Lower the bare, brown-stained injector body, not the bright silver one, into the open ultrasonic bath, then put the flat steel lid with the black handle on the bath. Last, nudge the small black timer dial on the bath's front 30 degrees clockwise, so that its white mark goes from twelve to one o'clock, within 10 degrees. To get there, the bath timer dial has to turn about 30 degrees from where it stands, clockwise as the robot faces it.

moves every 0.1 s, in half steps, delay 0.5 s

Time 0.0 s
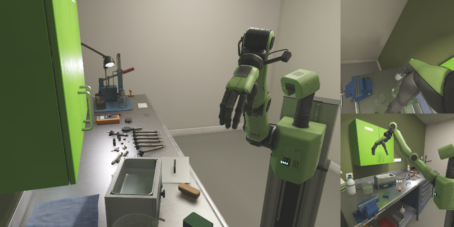C519 R549564411500600500440500420096t515488623i521606624m504606625r487607622e579572474

hold
R500496500e500496500
R500488500e500488500
R500474500e500476500
R500462500e500462500
R500452500e506446508
R502444499e514432517
R502442499e514434517
R502448499e505446507
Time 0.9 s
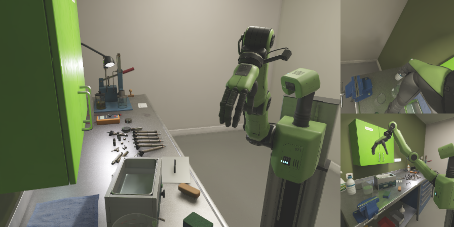C519 R549562411500600500440500420096t515488623i521606624m504606625r487607622e579569474

R499452498e501454502
R498456497e500456500
R499452498e501454502
R500452500e500456500
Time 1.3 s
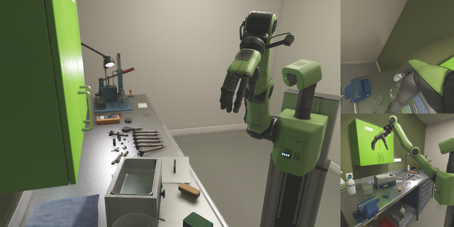C519 R549551412499600500439499420096t515488623i521606624m504606625r487607622e581556477

R500452500e500456500
R499454498e500456500
R499454498e501454502
R500452497e501454502
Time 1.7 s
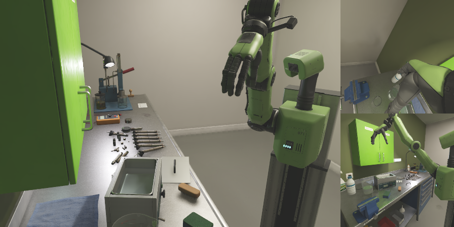C519 R549541411499600500439499420096t515488623i521606624m504606625r487607622e581546477

R502452499e500456500
R502460499e493468490
R499472498e485486481
R498486497e489496488
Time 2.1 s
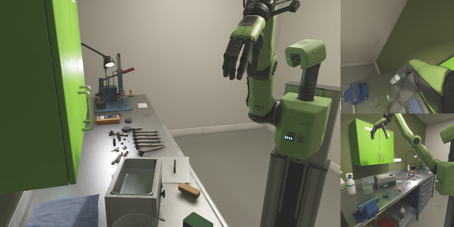C519 R549531411499600500439499420096t515488623i521606624m504606625r487607622e581537477

Re498498497
hold
R502498503
hold
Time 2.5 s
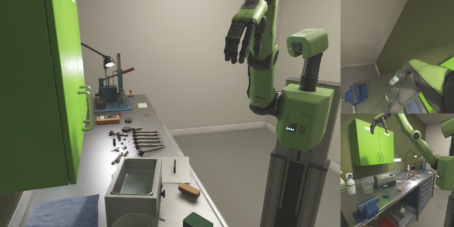C519 R549522411500600500440500420096t515488623i521606624m504606625r487607622e579530475

hold
Rm500499500
Ri498500500m500485500r500492501
Ri496500500m500453485r500462496
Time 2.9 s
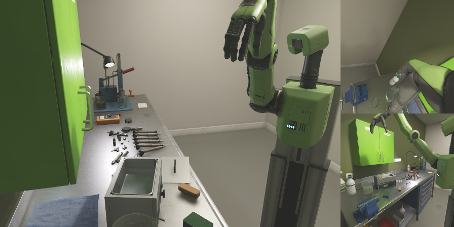C519 R549522411500600500440500420096t515488623i521606624m504606625r487607622e579530474

Ri495500500m501444465r502437471
Rm502457453r502445450
Ri498500500m502481463r503471453
Rr501494471
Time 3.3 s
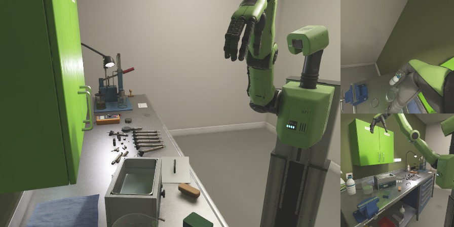C519 R549522411500600500440500420096t515488623i521606624m504603625r487605622e579529474

Rr500500490
Rr500501495
R500502503502500499500t500508501i499492501
R494506509505500497500t500512501i499489501
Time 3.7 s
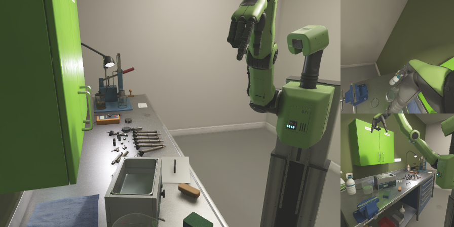C519 R549522411500600500440500420072t515488623i516604624m506545581r490540578e579529474

R487514516508502494500t500513501i500488501
R478520525513504491500t500513500i500487500
R464530535518504487500t500513500i500487500
R446540545519504485500t500513500i500487500
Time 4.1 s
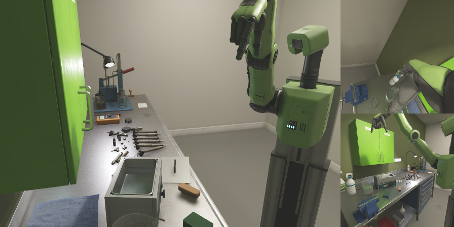C519 R549522411500600500440500420069t515489623i515604624m506543575r490540566e579529474

R428548548515506482500t500513500i500487500
R414552545510506483500t500511500i500488500
R409554541507506485500t500509500i500495500e448512527
R409554541504506488500t500501500i500496500e450510530
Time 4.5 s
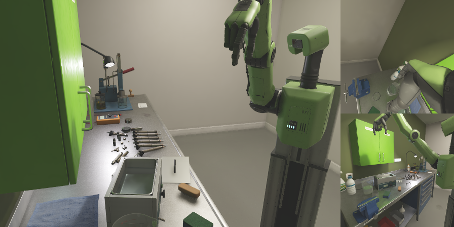C519 R544526417507599509438512422043t515506624i515586625m506543575r490540566e577527478

R414550541501506492500t500502500e443526520
R414552538500506493500i500497500e438544509
R410556536499508496500t501513497i502487497m500500497r500500498
R410558536499508498500t500503500i500497500m500500499r500499500
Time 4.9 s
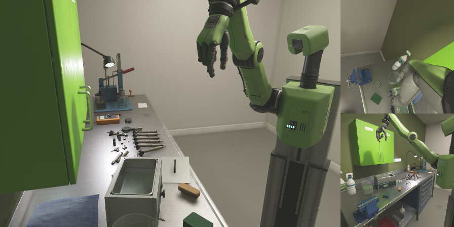C519 R528537427519597517438526426023t515520624i515572625m506543575r490540566e566530482

R414558541498508501500t501511498i501489498m500500498r500500498
R418556543499510506500t499495501i498507501m500500502r500500501
R420556546499510508500i499506501
R422560545499512513500i499508501
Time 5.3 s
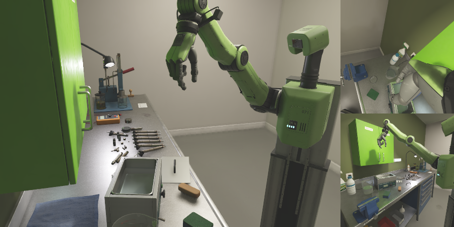C519 R509548436526595516435530430017t515523624i516568625m506543574r490540566e554537486

R424562548499514516500
R430566554501516519500
R438566558503516522500
R447568564504518527500
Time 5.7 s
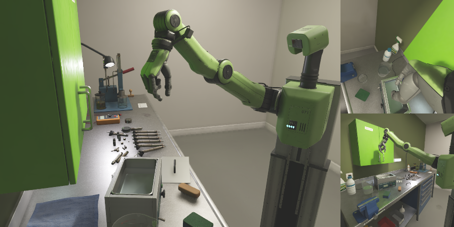C519 R491561445524596514430527434014t515526624i515567625m506543574r490540565e542551488

R456568570505520528500
R468568576508522526500
R479570581510522525500
R486568585512522524500
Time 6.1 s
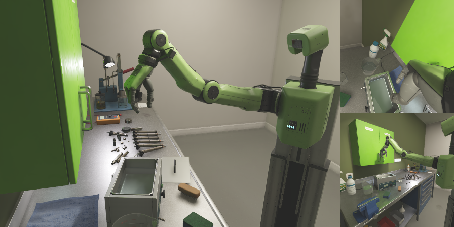C519 R475574456513598512420517443018t515523624i515570625m506543575r490540566e533572492

R493568588513524522500
R499566589514524520500
R501566589515524514500
R500564590517526510500
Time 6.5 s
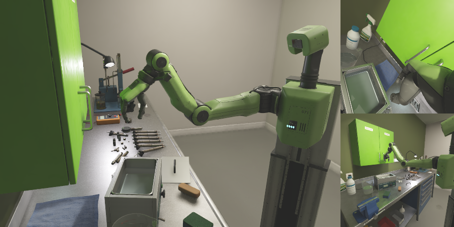C519 R467589472495598517410503457018t515523624i515570625m506543575r490540566e528596501

R497564590516526506500
R497564590515528504500
R494562589514532502500
R493560591513532501500
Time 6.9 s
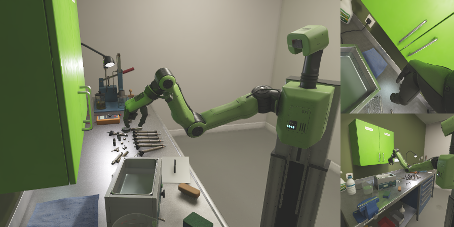C519 R465603491485595529404493473018t515523624i515570625m506543575r490540566e527614519

R488560591513534501500
R484558592513534501500
R478554594511532502500
R470550594512528504500
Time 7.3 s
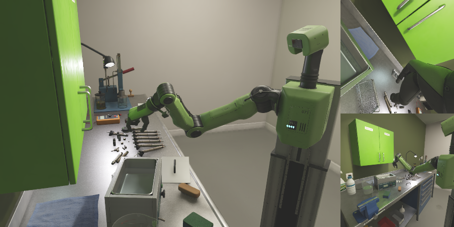C519 R465617511489590542401491493018t515523624i515570625m506543575r490540566e529621537

R466548595512524504500
R462546592510520503500
R455544590510514503500
R451542588508510504500
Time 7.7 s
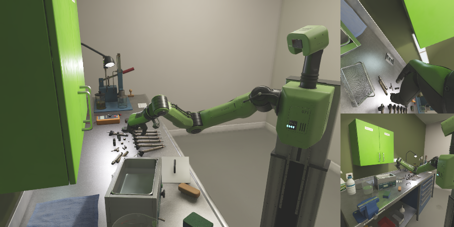C519 R462629531499586551402490516018t515523624i515570625m506543575r490540566e532621551

R450548586502508503500
R452552582498508504500
R458554569491508501500
R467550547485508493500
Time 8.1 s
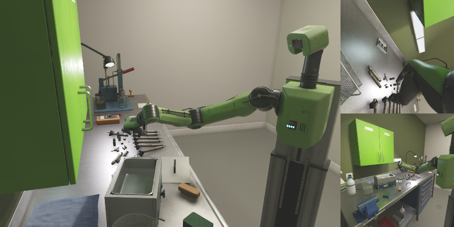C519 R454639551506582557406486530018t515523624i515570625m506543575r490540566e533619558

R480544527482504488500
R486532512484502487500
R493520505488498489500
R497512502493498493500
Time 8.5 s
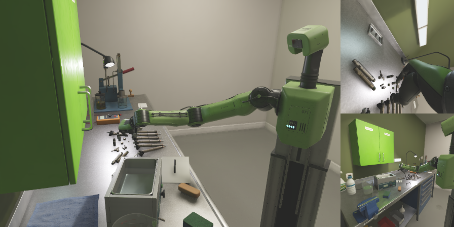C519 R444650569509583555408485537018t515523624i515570625m506543575r490540566e532618558

R498506501495498496500
R499502498
hold
hold
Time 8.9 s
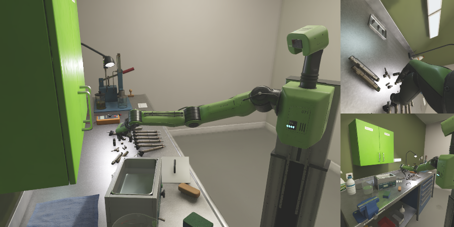C519 R441657573518587545408498540018t515523624i515570625m506543575r490540566e529614551

hold
hold
hold
R500498500
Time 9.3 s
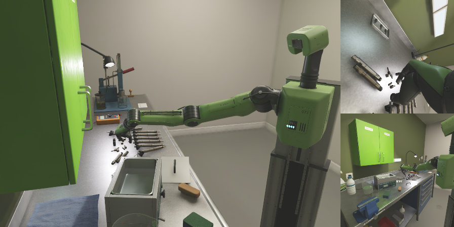C519 R441659573519588544408501539018t515523624i515570625m506543575r490540566e528613550

hold
R501498502
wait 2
R501508502t500503500i500497500
R500520503t501508499i501493499m500500499
R501536504498498501500t500503500i500498500
R499548506500498503500t501508498i501493498r500500499
R501552504500496503500t501516495i502484495m500500497r500500497
R500548503500496503500t500502500i500498500m500501500r501500500
